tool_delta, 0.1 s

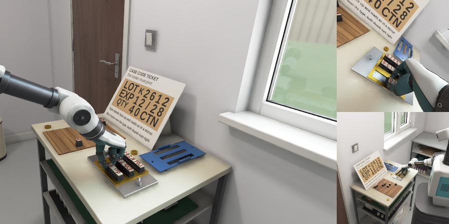R -144 417 642, 0 100 0, 74 0 67, 5, tips 15 32 124, 16 59 125, 6 45 63, -10 43 56, -22 42 51. Base. Camera 458, 4 33 94, 99 -11 0

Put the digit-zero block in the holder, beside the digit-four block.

R500500500500500500495t501507498i501494498m500499500r500499500l500500500 B500500500
